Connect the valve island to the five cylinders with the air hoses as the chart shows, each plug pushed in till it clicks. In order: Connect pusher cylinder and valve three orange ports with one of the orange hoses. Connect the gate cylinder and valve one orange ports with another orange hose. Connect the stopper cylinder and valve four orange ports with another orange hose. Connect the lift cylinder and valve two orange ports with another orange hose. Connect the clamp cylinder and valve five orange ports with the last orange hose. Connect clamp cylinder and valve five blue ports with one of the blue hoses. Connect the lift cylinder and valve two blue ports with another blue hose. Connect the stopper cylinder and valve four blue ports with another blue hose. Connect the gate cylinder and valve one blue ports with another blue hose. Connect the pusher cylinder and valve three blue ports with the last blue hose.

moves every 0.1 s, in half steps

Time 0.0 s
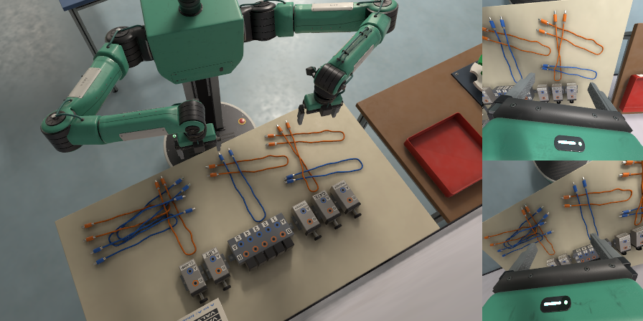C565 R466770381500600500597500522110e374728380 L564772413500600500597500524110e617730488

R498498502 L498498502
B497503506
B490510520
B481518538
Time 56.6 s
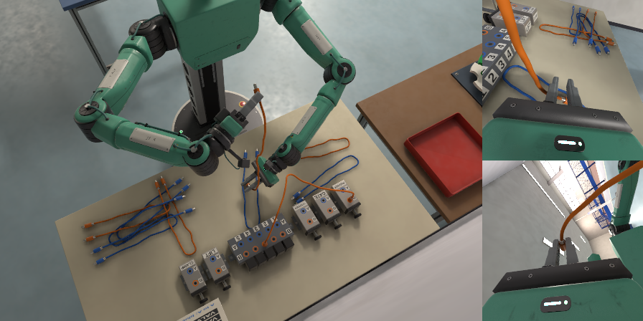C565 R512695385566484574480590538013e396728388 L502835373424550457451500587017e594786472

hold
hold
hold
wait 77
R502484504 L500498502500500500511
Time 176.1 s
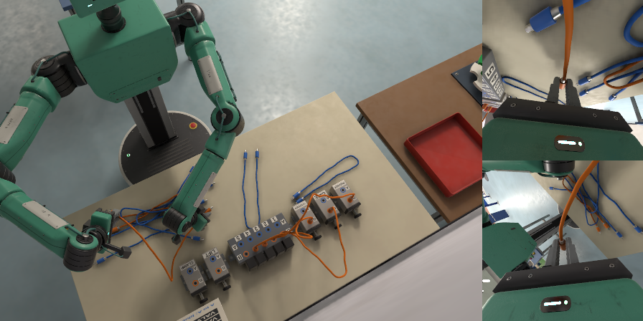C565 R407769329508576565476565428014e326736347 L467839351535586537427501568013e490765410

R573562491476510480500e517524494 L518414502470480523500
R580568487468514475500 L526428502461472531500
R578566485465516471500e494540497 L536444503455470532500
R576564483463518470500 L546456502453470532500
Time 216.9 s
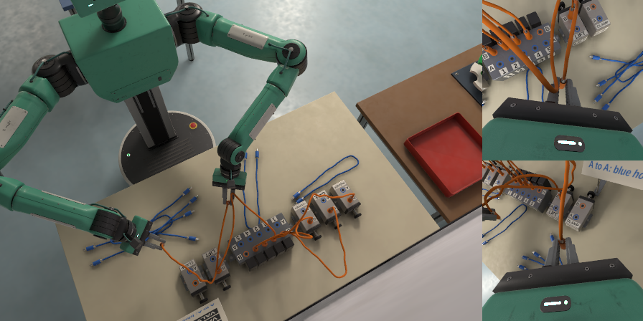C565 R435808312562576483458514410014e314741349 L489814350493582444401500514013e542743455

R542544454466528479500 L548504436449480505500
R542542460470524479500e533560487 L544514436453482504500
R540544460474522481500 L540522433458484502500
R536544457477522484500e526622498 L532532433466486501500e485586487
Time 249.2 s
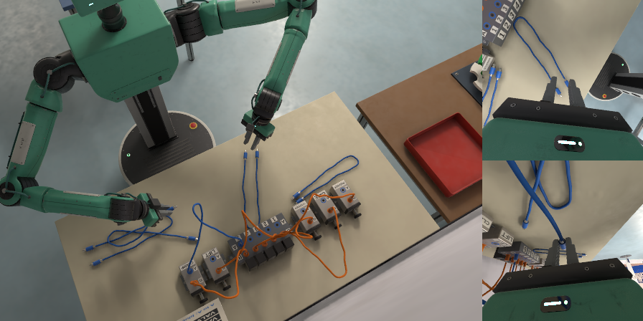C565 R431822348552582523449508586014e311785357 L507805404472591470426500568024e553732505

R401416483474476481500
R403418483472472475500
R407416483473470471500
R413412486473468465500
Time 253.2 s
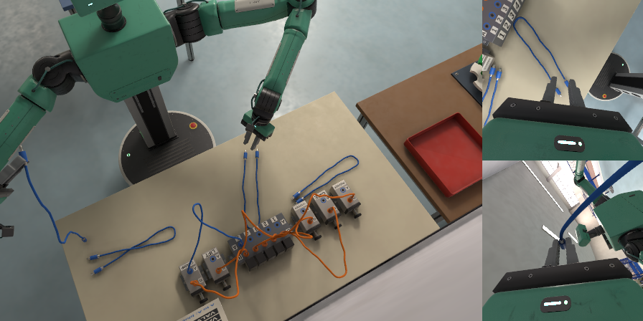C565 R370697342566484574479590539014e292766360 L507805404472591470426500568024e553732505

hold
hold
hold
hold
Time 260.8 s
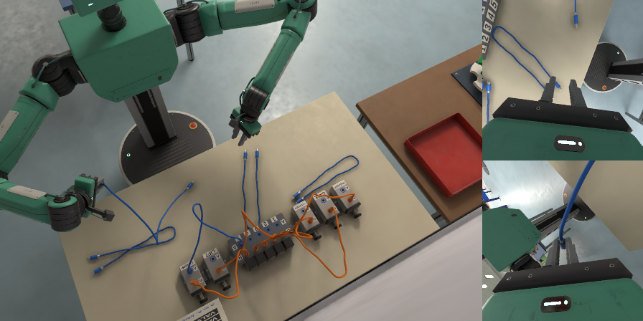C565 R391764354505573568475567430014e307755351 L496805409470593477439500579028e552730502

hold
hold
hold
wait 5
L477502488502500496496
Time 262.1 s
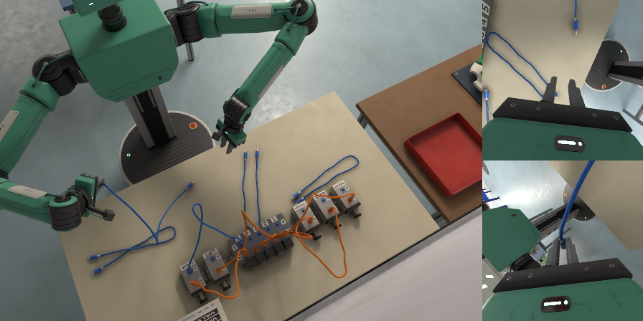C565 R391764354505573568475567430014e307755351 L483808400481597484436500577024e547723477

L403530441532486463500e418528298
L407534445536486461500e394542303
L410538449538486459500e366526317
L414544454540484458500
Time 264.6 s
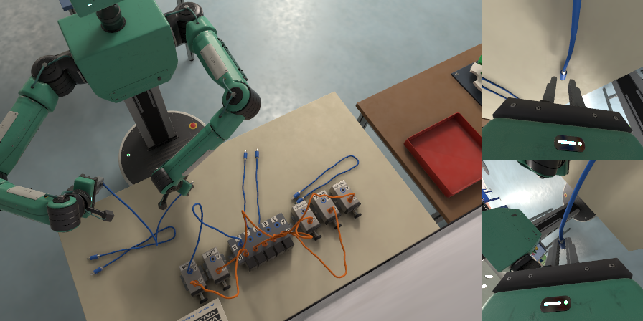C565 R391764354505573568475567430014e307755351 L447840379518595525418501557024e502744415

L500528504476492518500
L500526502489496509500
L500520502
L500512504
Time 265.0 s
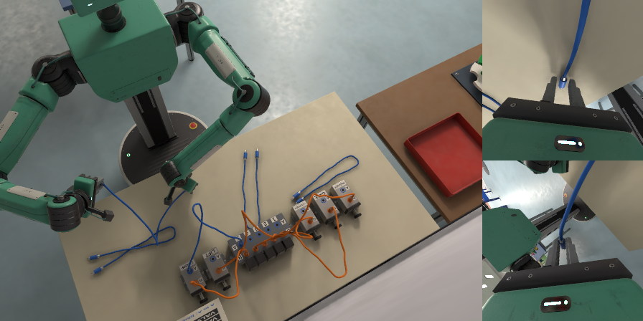C565 R391764354505573568475567430014e307755352 L447845379510598515415501553024e508746418

hold
hold
hold
hold
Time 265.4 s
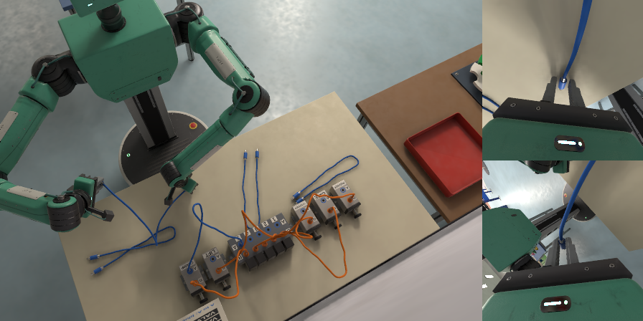C565 R391764354505573568475567430014e307755352 L447846379510598515415500553024e508747418

hold
hold
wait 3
L500498502500500500476
hold
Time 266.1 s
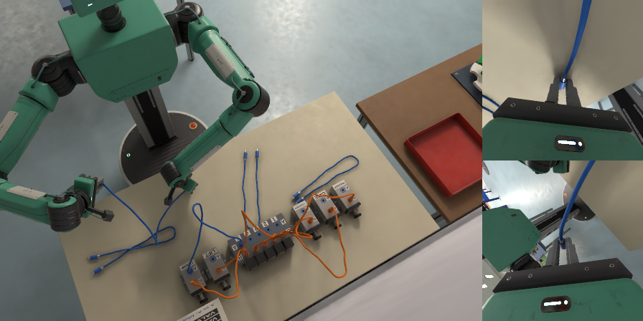C565 R391764354505573568475567430014e307755352 L447846379510598516415500553013e508747418

hold
hold
R506502501498500500500 L502492502
R522516496496500498500e513494495 L502468502
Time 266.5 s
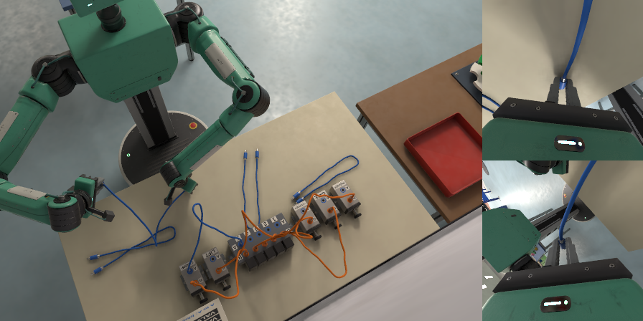C565 R392765353505573568475567430014e307755351 L447845379510598516415500553013e508746418

R543532488491502493500e519486492 L504440500496498504500
R564548480483506486500 L510412499485492509500e537440532
R581562471476510482500 L524400496475486514500
R592570466470512475500 L545408490462478519500
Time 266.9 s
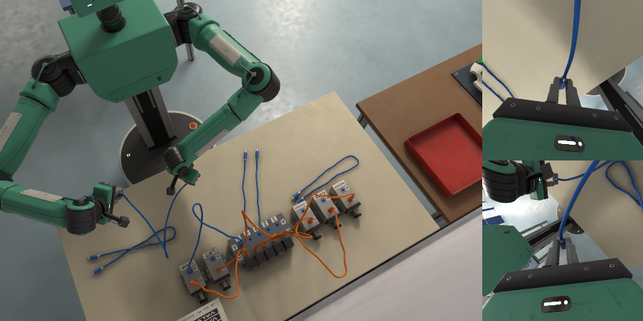C565 R406777348516580558478560423014e312755350 L450826378503600502412501547013e515734425

R594574465465516471500 L564432486454474524500
R594570463459520468500e516544499 L582450482448472523500
R590566462457522468500e510548503 L592462482446472521500
R584562462457526468500 L598472483446472517500
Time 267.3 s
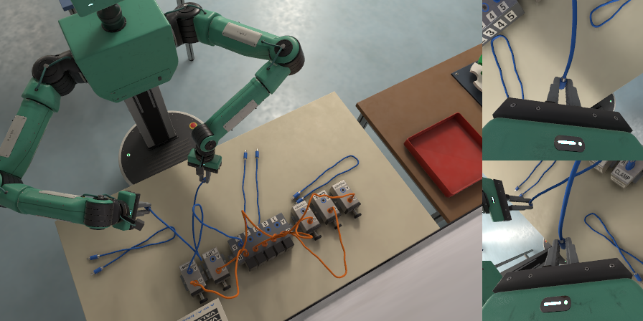C565 R425792339541586530478541412014e315763350 L468816374491593464404501527013e536731448

R580560459455528470500 L602476481446474515500
R578558459455530470500 L607482478447474511500
R578558461457532470500 L613488472445474507500
R574558459458532472500 L617496469447474505500e535582596
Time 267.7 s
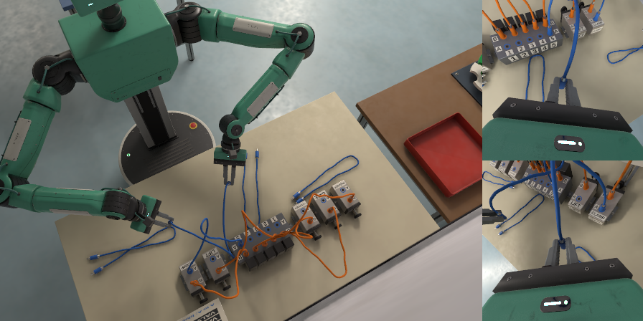C565 R442805330560579492464518409014e316771351 L492813369495571430400500508013e550743473

R566550462462530474500e518532502 L609500468453476504500e521578576
R549534474472522481500e528540505 L577504473466484501500e510560545
R530520483483514488500 L546508480478490498500e502542518
R521520486489512491500 L532508483486494499500
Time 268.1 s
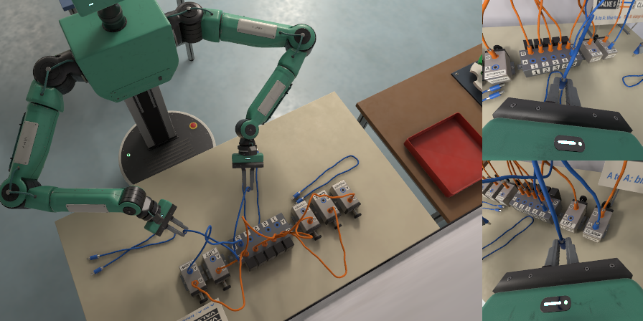C565 R452812324566569470452507412014e322779351 L507815364502555416400500497013e553755484

R519518486489512491500 L530508481488494499500e497546508
R521518488489510493500 L530508481486494501500e494576520
R521516488489510493500 L534510483486494501500e487606531
R532526483487512491500 L539520473488494499500e476626526
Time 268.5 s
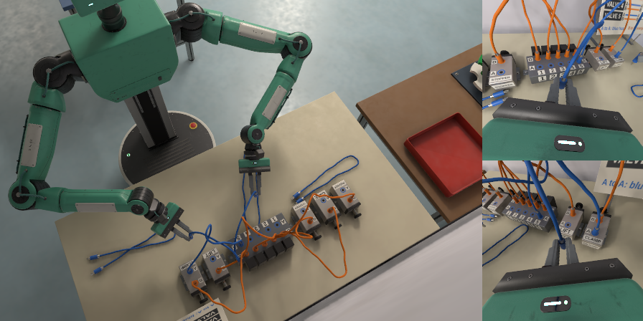C565 R457817321567562459446503416014e326785353 L514817359506547412400500493013e551770489

R541540474485514491500 L544534458488494499500e463628507
R541542472487512493500 L536544453e463602489
R534536477 L520540458496498500500e470564477
R519522488 L504522474
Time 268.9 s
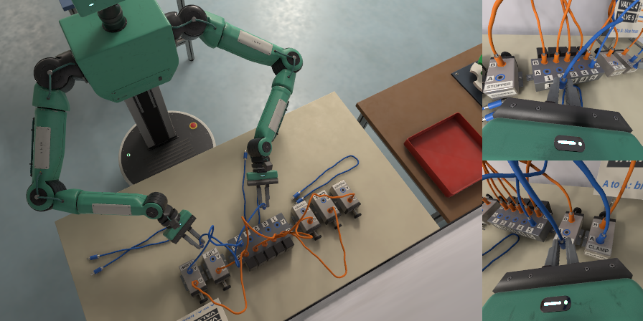C565 R465825316566556451440500420014e335794355 L521826350508544410400499491013e545790489

L497506490
hold
hold
hold
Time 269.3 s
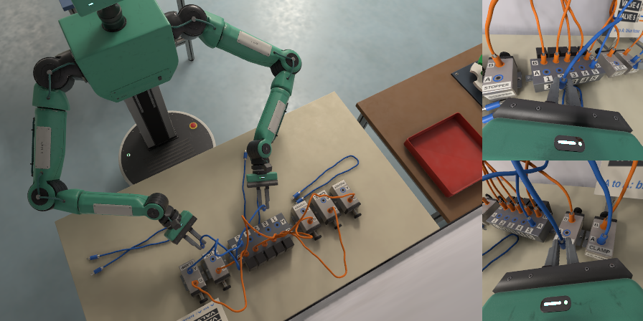C565 R465826316566556450440499420014e336794355 L521827350508543410400500491013e544791487

hold
hold
L494496499
R498496500
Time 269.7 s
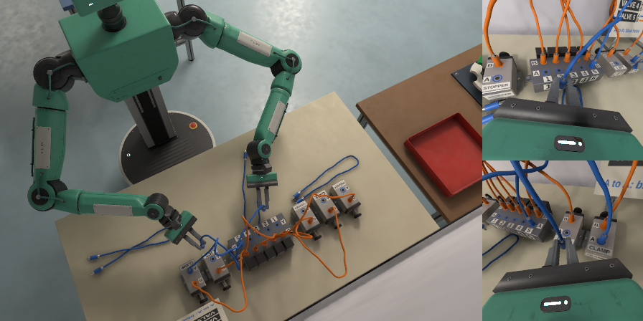C565 R465826316566556451440500420014e336794355 L520827349508543410400500491013e544791487

hold
hold
R498498502
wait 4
L501496490
R500498500 L504496476
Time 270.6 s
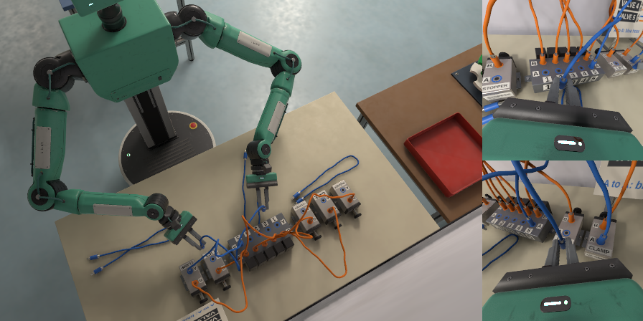C565 R465826316566556450440499420014e335794355 L521826349508543410400500491013e544791486

R507498491 L508496461
R516498479 L511496451502498500500
R527496468500498498500 L511496447
R535496465 L511498449502498500500
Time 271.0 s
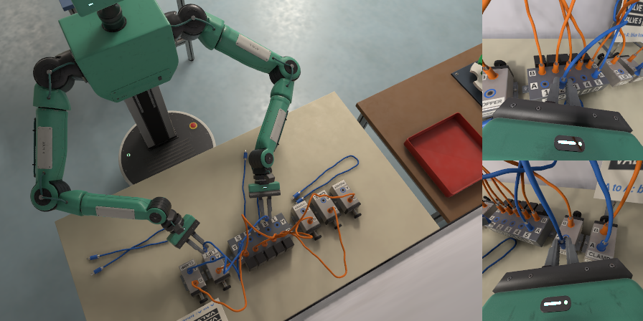C565 R469826311567556451441500419014e339793355 L523826338508544411400499490013e542791477

R529502471498498498500 L509504463502500500500
R520508480e528496497 L504508478e493492469
R509512489e516500499 L501510492
R502514498e510506503 L498514498
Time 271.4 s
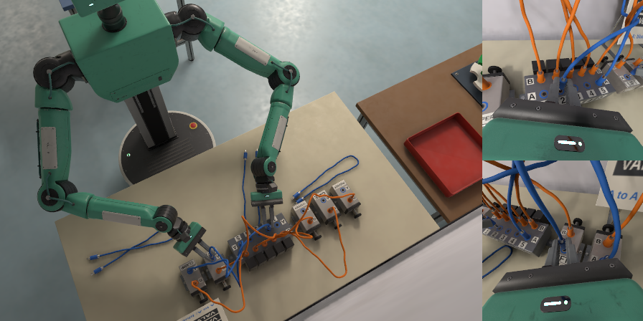C565 R474827306568555451442500419014e345793354 L525828332508545411400499490013e541790471

R498522502e507512507 L498524502
R498526502e507512507 L498526502
R498522502 L498518502
hold
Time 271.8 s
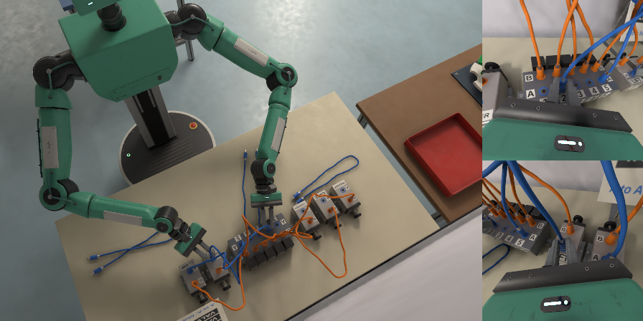C565 R474831306568554451442500419014e345795355 L525832332509544411400500490013e539793471

hold
hold
hold
hold
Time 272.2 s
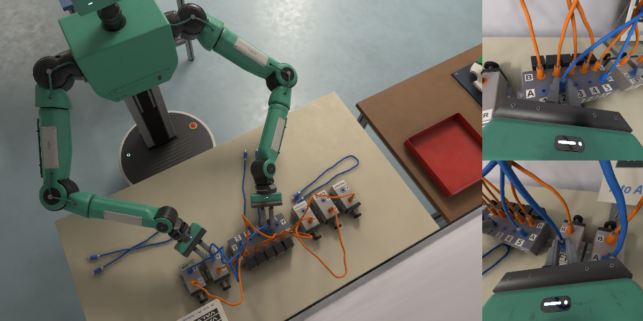C565 R474831306568554451442500419014e345795355 L525832332509544411400499490013e539793471

hold
R498520502 L498518502504500500500
R496530502504502502500 L498528502506500501500
R496536502 L498534502
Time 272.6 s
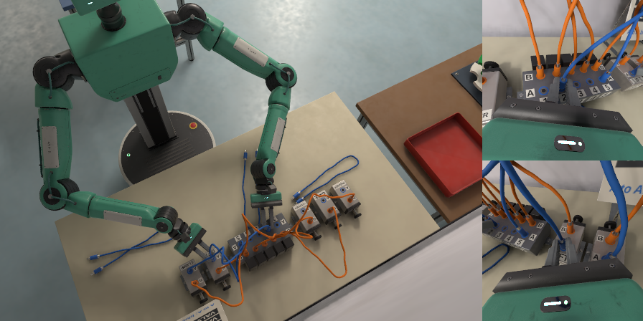C565 R474831306569553450441500419014e345796356 L524832332509544411400500490013e539793471

R498540502 L498538502
R498538502 L498534504
R496532504 L498530504
R496524504505500507500 L498522504
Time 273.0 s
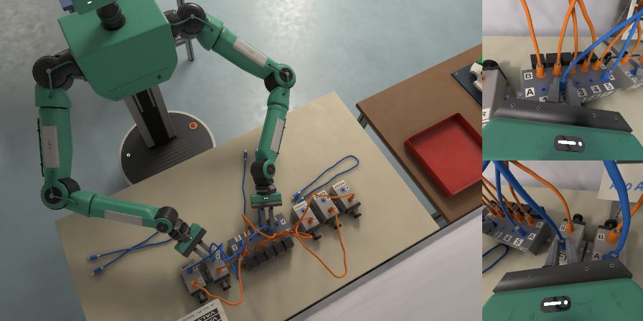C565 R474832306569553450441500419014e346797356 L524833332509544410400500490013e538794471

R496514502 L498514504
R496506502 L498504502
R496498502 L498496502
R496496502
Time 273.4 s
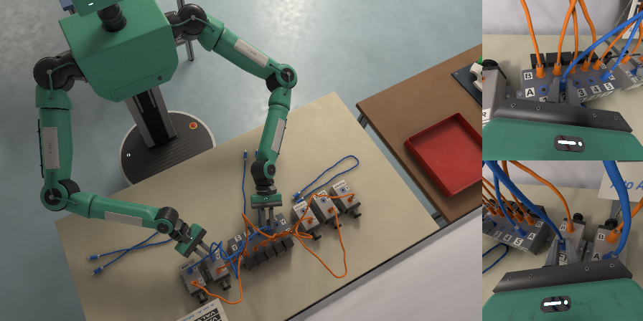C565 R474832306568555451441501419014e345796355 L525833332508546412400499490013e539793471

R496496504 L498494504
L498494504500500500500
hold
hold
R496498504500500500511 L498496502500500500511
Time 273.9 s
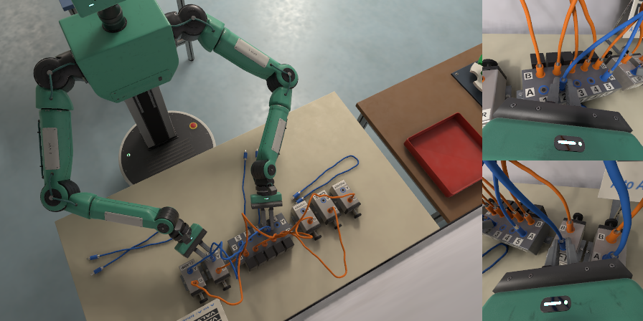C565 R474832306567556451441500419014e345795355 L525833332508547412400499490013e539792471

R494496503 L498496504
R483486512 L496488520
R468474521e470488493 L492480539e516488528
R451462534 L485468557e522482540
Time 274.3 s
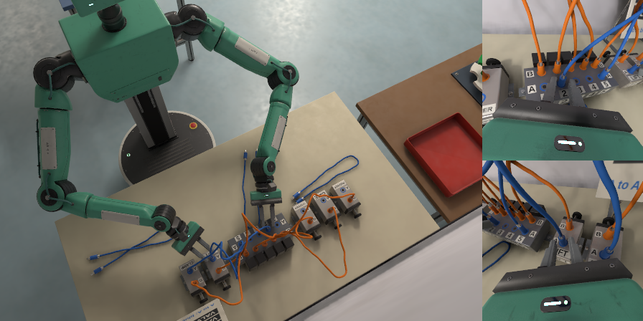C565 R470830309567556451441501419025e341794355 L524831336508547412400499490024e541791475

R434452538502498504500 L472458564502504500500e524474544
R412454538510488519500 L449454570514518499500
R396460535521478534500 L425452569524530498500
R387472526526472547500 L410456562532540499500
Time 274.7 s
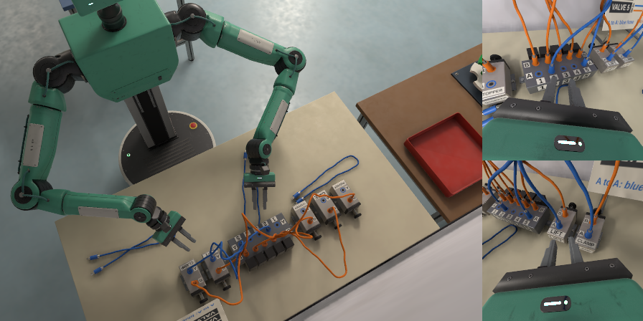C565 R453821316563567460448499415025e326783352 L514822350499554416400500501024e547780483

R384480517529468555500 L401464553536544497500
R382486511527464559500 L396466543537546493500
R381490507525464561500 L390470538535546491500e496438439
R379492503520464562500 L386470534533544489500
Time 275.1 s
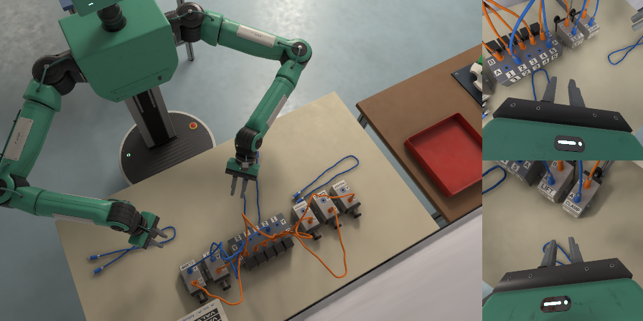C565 R429818319536592487470498405025e318767349 L493815359478573436405500532024e550765476

R378492499516464564500 L385470531532542485500
R374496494510464563500 L381472527528540484500
R372500490506466563500 L379472523525536486500
R371504488502466562500 L384474519519530488500e453464403
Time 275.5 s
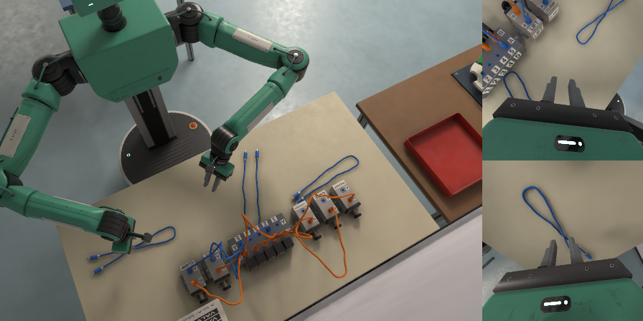C565 R402817317494600498497498400025e317759348 L468809365471587460418500558024e544757458

R371510484498468562500e496478500 L394476514515524489500e452468413
R371524482497470558500 L417480510509516493500
R379536483495474550500 L443484507504508496500
R403554489497480536500 L471494505
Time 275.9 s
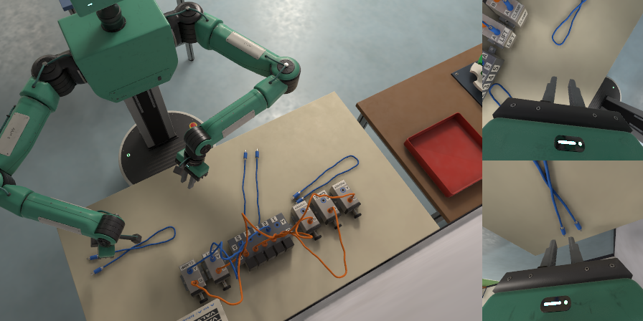C565 R376823313456589491519499402025e313756349 L450805367472591470426500567024e536752444

R432560492496488522500
R464558497 L500500502500500500500
R484546499
R494528501 L500498504
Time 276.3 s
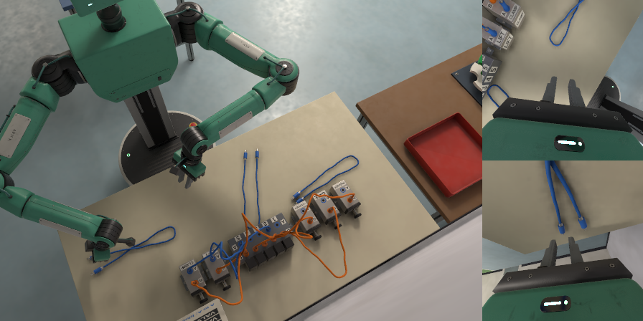C565 R366835312448585487524500403025e311760351 L449805367473591470426500568024e535752443

hold
hold
hold
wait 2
R504496504 L504500504
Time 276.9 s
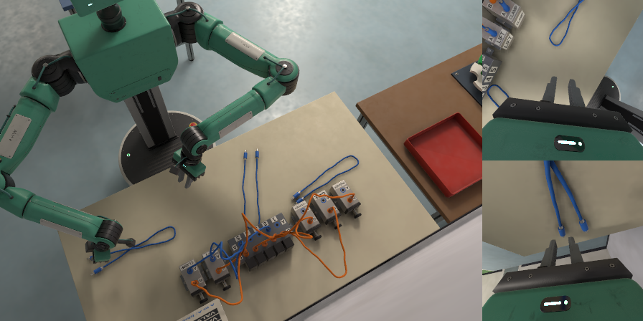C565 R366836312448585487524499403025e311761351 L449805367473591470426500568024e535752443

hold
hold
hold
R498506500
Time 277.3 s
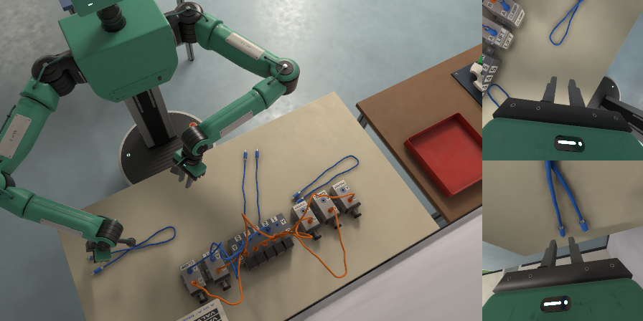C565 R366836312448585487524499403025e311761351 L449805367473591470426500568024e535752443

R494514499500500502500
R492524499
R492530501500502504500
R492530501
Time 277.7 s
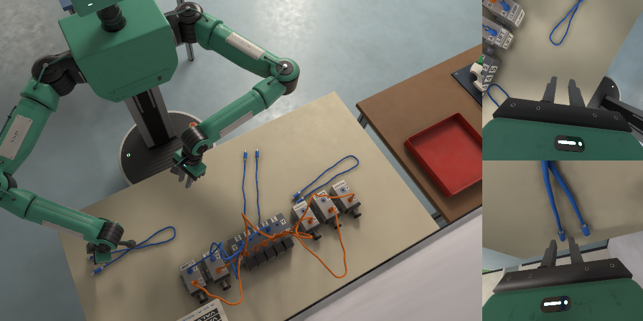C565 R365841311447584487523500403025e312763351 L449805367473591470426500568024e535752443

R496526502
R498522502
R500516502
hold
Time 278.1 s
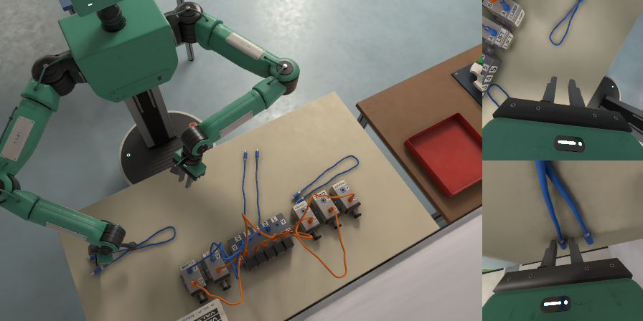C565 R364846311446583487523500403024e313765351 L449805367473591470426500568024e535752443

R500504502
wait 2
R500502502500500500476
R500494502
R500474504
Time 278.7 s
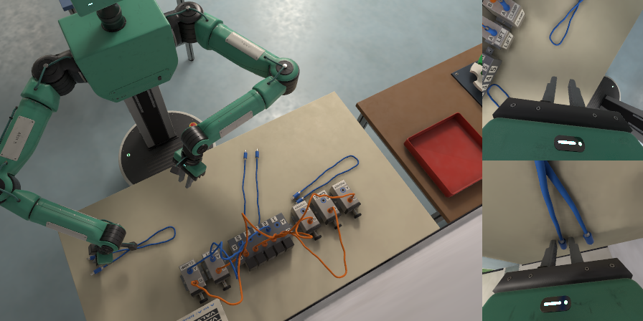C565 R364846311446583487523500403025e313765351 L449805367473591470426500568024e535752443

R503446508
R510414519504504498500
R517392534508510501500e501450494
R526382549518522502500e519426488
